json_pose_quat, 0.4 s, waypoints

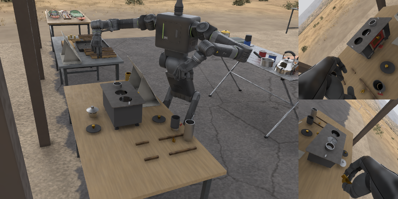R 444 -348 340, 1 1 -100, 71 71 1, 8, tips 14 32 124, 23 56 126, 6 55 125, -10 43 55, -22 42 51. L 444 332 345, 0 0 -100, -70 71 0, 24, tips 17 -20 107, 16 -73 108, 6 -43 75, -10 -40 66, -22 -39 60. Base. Camera 1606 949 883, -72 -52 -45, -61 79 4
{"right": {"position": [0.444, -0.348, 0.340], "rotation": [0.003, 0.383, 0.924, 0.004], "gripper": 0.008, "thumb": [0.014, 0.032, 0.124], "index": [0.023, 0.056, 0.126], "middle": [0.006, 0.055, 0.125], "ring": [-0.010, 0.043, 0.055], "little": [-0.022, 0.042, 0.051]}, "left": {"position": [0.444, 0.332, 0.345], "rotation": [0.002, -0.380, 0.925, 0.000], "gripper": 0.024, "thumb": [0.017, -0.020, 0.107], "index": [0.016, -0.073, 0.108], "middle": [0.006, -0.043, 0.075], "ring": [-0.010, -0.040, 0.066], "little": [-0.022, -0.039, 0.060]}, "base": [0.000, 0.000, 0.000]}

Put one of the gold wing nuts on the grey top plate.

{"right": {"position": [0.448, -0.341, 0.341], "rotation": [0.003, 0.382, 0.924, 0.001], "gripper": 0.000, "thumb": [0.016, 0.049, 0.119], "index": [0.021, 0.047, 0.122], "middle": [0.006, 0.048, 0.122], "little": [-0.021, 0.042, 0.051]}, "left": {"position": [0.448, 0.339, 0.341], "rotation": [-0.001, -0.381, 0.925, -0.003], "thumb": [0.016, -0.020, 0.107], "index": [0.016, -0.074, 0.107], "little": [-0.021, -0.039, 0.059]}, "base": [0.044, 0.080, -0.004]}
